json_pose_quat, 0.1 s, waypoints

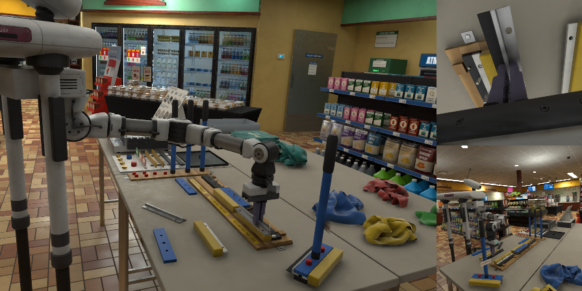R 592 -518 95, 0 1 -100, -92 40 1, 5. Base. Camera -286 -1088 583, 73 64 -24, 66 -74 6
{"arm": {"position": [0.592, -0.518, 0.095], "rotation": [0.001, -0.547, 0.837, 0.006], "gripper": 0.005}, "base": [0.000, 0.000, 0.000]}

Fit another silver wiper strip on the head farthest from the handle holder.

{"arm": {"position": [0.691, -0.509, 0.085], "rotation": [0.005, -0.558, 0.830, 0.005], "gripper": 0.000}, "base": [0.000, 0.001, 0.001]}
